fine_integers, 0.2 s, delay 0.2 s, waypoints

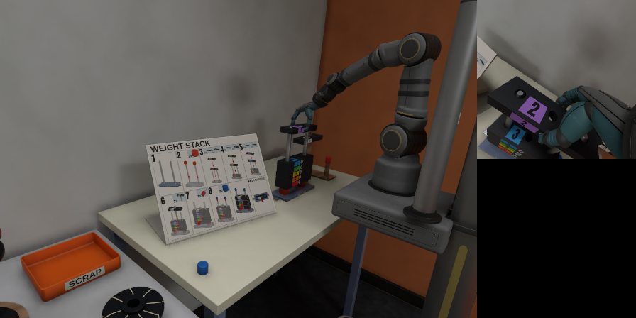R 453 -46 280, 1 23 -97, 100 -9 -1, 48, tips 12 9 104, 18 68 105, 4 71 105. Base. Camera -185 1040 515, 63 -72 -30, -74 -67 5
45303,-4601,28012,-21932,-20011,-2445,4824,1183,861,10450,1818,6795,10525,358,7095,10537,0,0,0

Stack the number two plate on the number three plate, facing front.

45297,-4637,21999,-21937,-20009,-2464,3358,1570,4844,9259,1735,4145,9825,409,5302,10128,-47,-73,-1
